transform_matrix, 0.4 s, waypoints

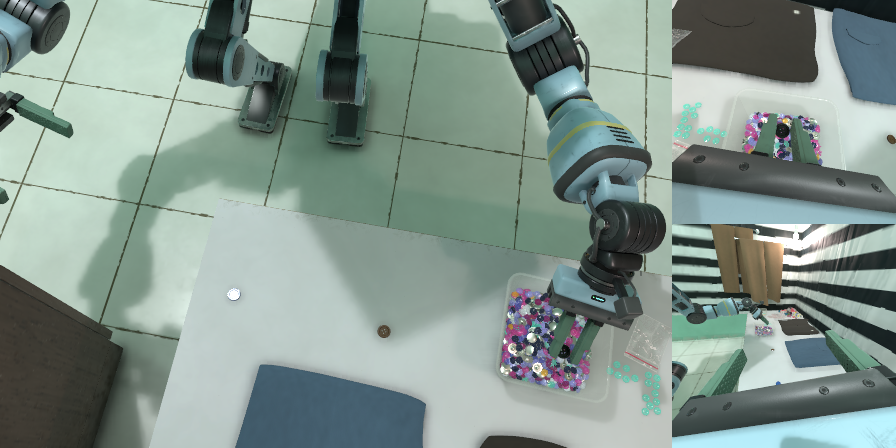R 564 -194 705, 24 97 -7, 94 -22 28, 110. L 620 538 458, 70 -11 -71, -15 -99 1, 20. Camera 837 240 1376, -36 -7 -93, -19 98 -1
right matrix: -0.251 0.937 0.243 0.564 0.133 -0.215 0.967 -0.194 0.959 0.276 -0.070 0.705; gripper: 0.110
left matrix: 0.699 -0.148 0.700 0.620 -0.099 -0.989 -0.110 0.538 0.708 0.007 -0.706 0.458; gripper: 0.020

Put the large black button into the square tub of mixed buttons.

right matrix: -0.252 0.937 0.243 0.564 0.133 -0.215 0.967 -0.194 0.959 0.276 -0.070 0.705
left matrix: 0.698 -0.146 0.701 0.621 -0.101 -0.989 -0.106 0.546 0.708 0.003 -0.706 0.430; gripper: 0.000
